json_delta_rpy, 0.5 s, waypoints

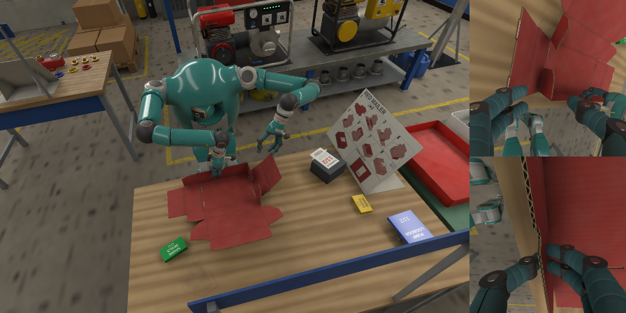R 447 -33 856, -8 -25 -97, 100 -2 -8, 0, tips 0 -10 144, 12 4 145, -12 4 145. L 478 212 977, 18 -46 -87, 18 -86 49, 50, tips 0 34 146, 12 -33 147, -12 -33 146. Base. Camera 1245 -23 1812, -67 8 -73, 20 98 -8

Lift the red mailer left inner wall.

{"right": {"position": {"x": 0.6, "y": -0.9, "z": -10.9}, "rotation": {"roll": 0.1, "pitch": 0.2, "yaw": -0.1}, "thumb": {"thumb_x": 0.0, "thumb_y": 22.2, "thumb_z": -11.7}, "index": {"index_x": 0.0, "index_y": -14.7, "index_z": -7.3}, "middle": {"middle_x": 0.0, "middle_y": -14.0, "middle_z": -6.9}}, "left": {"position": {"x": -11.9, "y": -49.3, "z": -10.2}, "rotation": {"roll": 1.0, "pitch": -6.9, "yaw": -44.8}, "thumb": {"thumb_x": 0.0, "thumb_y": 0.2, "thumb_z": 0.0}, "middle": {"middle_x": 0.0, "middle_y": 0.2, "middle_z": 0.0}}}
